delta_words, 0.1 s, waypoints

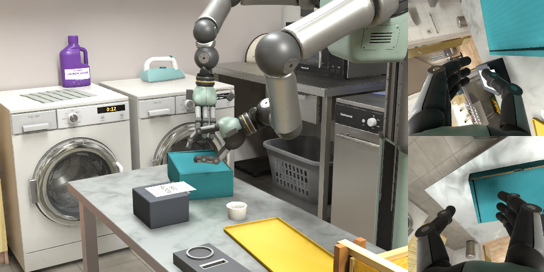R -11 439 1770, -7 100 -5, 13 -4 -99, 80, tips 0 -50 145, 23 48 147, 0 48 147, -23 48 147. L -28 436 1522, -88 48 -1, 47 86 -22, 20, tips 0 20 145, 23 -18 146, 0 -18 146, -23 -19 147. Base. Camera 584, 0 25 97, 100 1 0

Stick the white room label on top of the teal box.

R left 4 away 2 tipaway 1 close 1t500501500i500500500m500500500r500500500 L right 5 down 5 away 13 tipaway 2 ccw 1 open 1t500501500i500499500m500500500r500500500 B500500500
